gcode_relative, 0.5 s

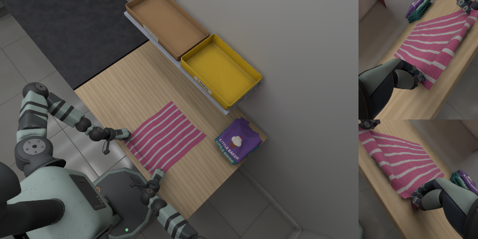R 335 -74 838, -2 15 -99, 96 27 3, 0, tips 13 38 102, 18 48 105, 3 47 105, -11 44 103. L 336 173 840, -1 -14 -99, -96 27 -3, 0, tips 12 -48 98, 18 -37 101, 3 -46 104, -10 -42 102. Base. Camera 331 -172 1963, 26 20 -95, 74 -67 6

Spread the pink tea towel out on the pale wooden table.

T1 G91 G1 X-6.0 Y-0.9 Z-0.9 A0.0 B0.0 C0.0 S15.6
T1 M100 (thumb) -1.1 -14.1 3.0
T1 M100 (index) 0.1 9.7 1.9
T1 M100 (middle) -0.7 7.3 0.9
T1 M100 (ring) 0.0 7.3 -0.1
T2 G91 G1 X-6.9 Y1.4 Z-0.3 A0.0 B0.0 C0.0 S21.7
T2 M100 (thumb) -0.8 32.9 9.4
T2 M100 (index) 1.6 -14.8 4.2
T2 M100 (middle) -0.3 -11.8 2.0
T2 M100 (ring) 0.5 -7.5 -0.1
